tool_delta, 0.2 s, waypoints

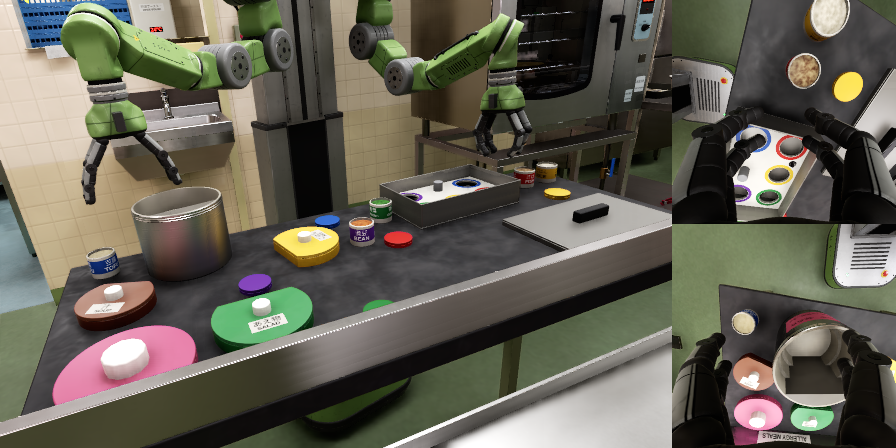R -388 219 764, 0 100 0, 84 0 55, 126, tips 18 -74 147, 18 74 147, -18 74 147, -18 -74 147. L 379 274 1035, 5 100 -6, 68 -8 -73, 45, tips 18 30 147, 18 -31 147, -18 -31 147, -18 31 146. Base. Camera 376, -3 39 92, 100 7 0

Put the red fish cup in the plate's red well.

R499500500500500500500i500500500 L541519505498501499499t500500500i500500500m500500500r500500500 B500500500
